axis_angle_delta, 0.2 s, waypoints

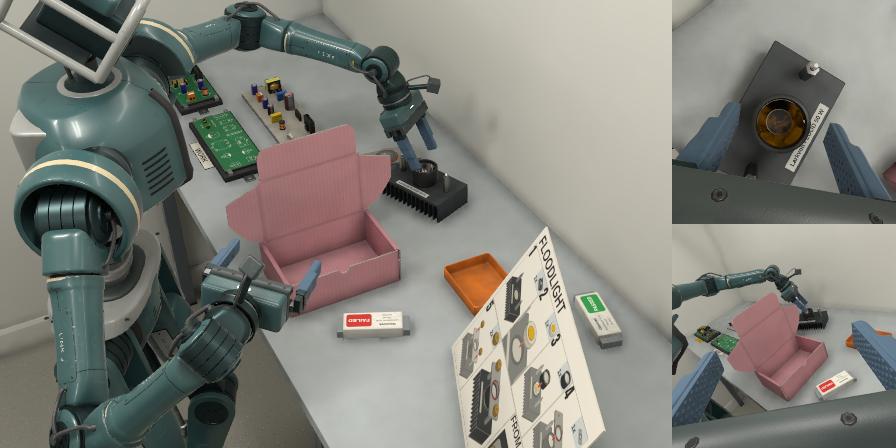R 349 -296 393, 23 97 -12, 96 -25 -12, 110. L 542 375 112, 39 -19 -90, -39 -92 2, 72. Base. Camera 576 -1331 1267, -10 78 -61, 99 8 -7

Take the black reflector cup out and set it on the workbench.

right position: 0.0 0.0 0.0
left position: 0.2 0.0 -3.7; rotation: -0.05 -0.31 0.95 0.1
base: -0.1 0.0 0.0
